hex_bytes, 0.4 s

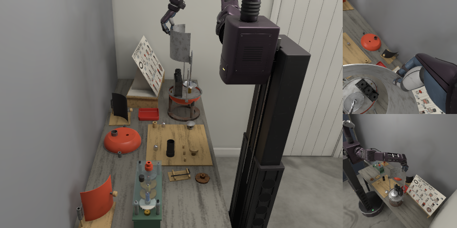R 4 468 1603, 26 97 3, -95 26 -20, 0, tips 13 33 104, 18 43 105, 4 42 105, -11 38 102, -23 40 91. Base. Camera 983, 1 52 85, 100 -3 0

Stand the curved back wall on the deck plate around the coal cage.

7F68158407F37FB85BFFF800800800800800800800800800800800800800800800800800800
